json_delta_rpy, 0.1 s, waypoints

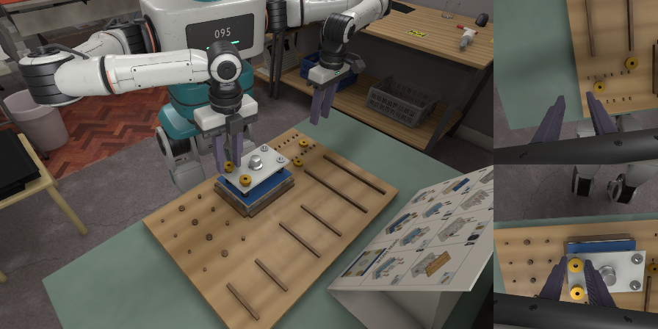R 422 -134 120, 0 0 -100, -1 100 0, 34. L 359 212 103, 0 0 -100, 20 -98 0, 42. Base. Camera 890 -369 619, -62 38 -69, 51 86 1

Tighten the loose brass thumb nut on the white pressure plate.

{"right": {"position": {"x": -0.2, "y": -0.5, "z": -0.1}, "rotation": {"roll": 0.0, "pitch": 0.0, "yaw": 37.0}}, "left": {"position": {"x": -0.4, "y": -0.5, "z": -0.2}, "rotation": {"roll": -0.1, "pitch": -0.4, "yaw": 0.0}}}
